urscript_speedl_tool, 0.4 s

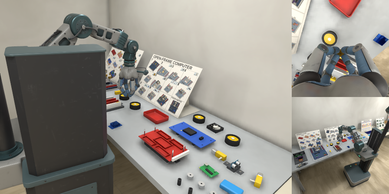R -74 453 1126, 0 100 0, -90 0 -43, 14, tips 0 -16 157, 17 0 157, 0 17 157, -16 0 157. Base. Camera 558, 2 39 92, 100 -5 0

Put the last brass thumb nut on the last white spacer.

speedl(in_tool([0.000, 0.000, 0.000, 0.00, 0.00, 0.00]), a=5)
rq_move(255)
set_thumb([0.000, 0.000, 0.000])
set_index([0.000, 0.000, 0.000])
set_middle([0.000, 0.000, 0.000])
set_ring([0.000, 0.000, 0.000])
set_base([0.284, 0.005, 0.084])
